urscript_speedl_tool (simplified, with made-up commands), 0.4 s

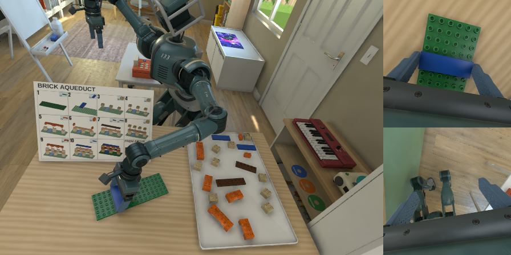R -405 451 1068, 0 100 0, -58 0 82, 110. L -143 701 381, -31 94 -16, -48 -1 88, 95. Base. Camera 1526, 11 66 74, 99 -17 0

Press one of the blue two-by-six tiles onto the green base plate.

right: speedl(in_tool([0.000, 0.000, 0.000, 0.00, 0.00, 0.00]), a=5)
right: rq_move(0)
left: speedl(in_tool([-0.028, -0.003, 0.049, 0.00, -0.03, 0.00]), a=5)
left: rq_move(58)
set_base([0.000, 0.000, 0.000])
